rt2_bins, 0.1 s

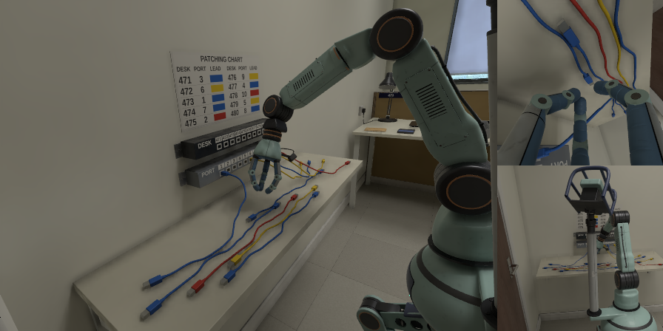R 457 132 84, 3 42 -91, -43 82 36, 15, tips 0 -8 146, 26 15 147, -8 5 147. Base. Camera 43 728 413, 57 -75 -33, -80 -59 -6

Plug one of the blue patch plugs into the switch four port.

0 128 129 124 128 128 129 228 128 128 128 128 128 128 128 128 128 128 128 128
